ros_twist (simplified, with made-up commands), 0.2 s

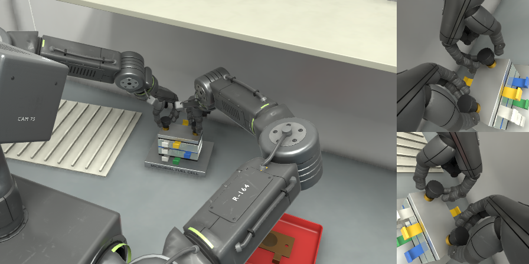R 627 -43 924, -1 -2 -100, 80 60 -1, 29, tips 11 18 105, 21 60 105, 5 60 105, -8 34 50, -18 34 44. L 614 38 924, -1 1 -100, -90 43 2, 29, tips 15 -18 104, 20 -60 105, 5 -59 105, -8 -34 50, -18 -33 45. Base. Camera -169 -349 1575, 74 27 -62, 38 -92 4

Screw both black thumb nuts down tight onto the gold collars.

right_twist: {linear: {x: 0.001, y: -0.002, z: 0.002}, angular: {x: 0.01, y: 0.02, z: 1.85}}
right_gripper: {position: 0.029}
right_thumb: {thumb_x: 0.000, thumb_y: 0.000, thumb_z: 0.000}
right_index: {index_x: 0.000, index_y: 0.000, index_z: 0.000}
right_middle: {middle_x: 0.000, middle_y: 0.000, middle_z: 0.000}
right_ring: {ring_x: -0.002, ring_y: 0.000, ring_z: 0.008}
right_little: {little_x: 0.000, little_y: 0.003, little_z: 0.005}
left_twist: {linear: {x: 0.000, y: 0.000, z: 0.000}, angular: {x: -0.01, y: 0.01, z: 1.83}}
left_gripper: {position: 0.029}
left_thumb: {thumb_x: 0.000, thumb_y: 0.000, thumb_z: 0.000}
left_index: {index_x: 0.000, index_y: 0.000, index_z: 0.000}
left_middle: {middle_x: 0.000, middle_y: 0.000, middle_z: 0.000}
left_ring: {ring_x: 0.000, ring_y: 0.000, ring_z: 0.007}
left_little: {little_x: 0.000, little_y: -0.002, little_z: 0.005}
cmd_vel: {linear: {x: 0.000, y: 0.000}, angular: {z: 0.00}}
